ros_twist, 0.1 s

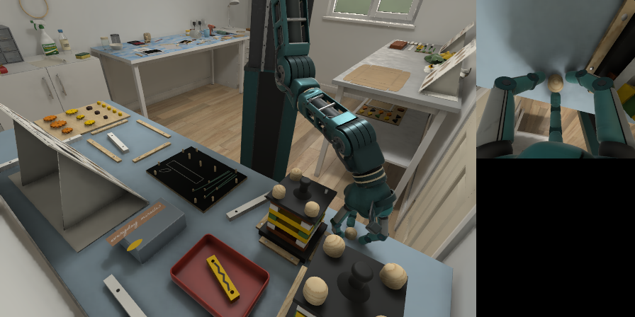R 462 273 17, 0 0 -100, -58 -82 0, 38, tips 0 -28 152, 23 14 152, -23 13 152. Base. Camera 900 75 501, -80 -16 -58, -23 97 3

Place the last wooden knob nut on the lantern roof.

twist: {linear: {x: 0.000, y: 0.000, z: 0.000}, angular: {x: 0.00, y: 0.00, z: 0.00}}
gripper: {position: 0.033}
thumb: {thumb_x: 0.000, thumb_y: 0.051, thumb_z: 0.000}
index: {index_x: -0.043, index_y: -0.027, index_z: 0.001}
middle: {middle_x: 0.040, middle_y: -0.021, middle_z: 0.000}
cmd_vel: {linear: {x: 0.000, y: 0.000}, angular: {z: 0.00}}
